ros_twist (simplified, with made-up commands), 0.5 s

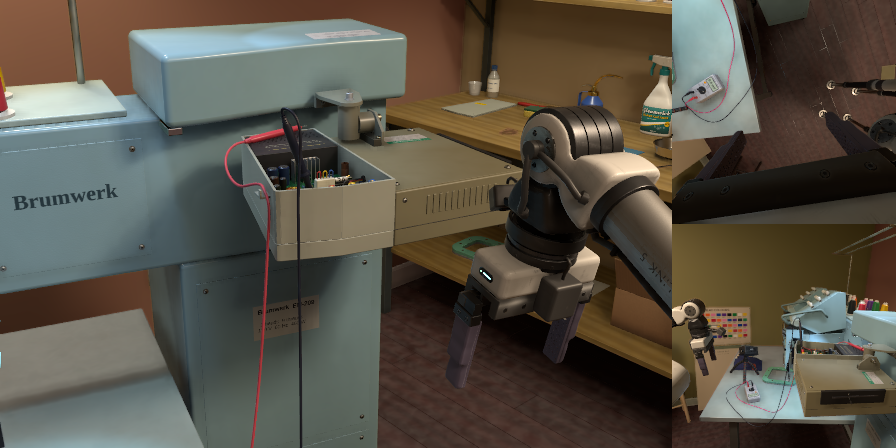R 513 -18 163, 12 -12 -99, -91 -40 -6, 110. Camera 727 626 565, -7 -93 -37, -100 7 0

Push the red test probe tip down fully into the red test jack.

twist: {linear: {x: 0.001, y: 0.000, z: 0.105}, angular: {x: 0.00, y: 0.00, z: 0.00}}
gripper: {position: 0.110}
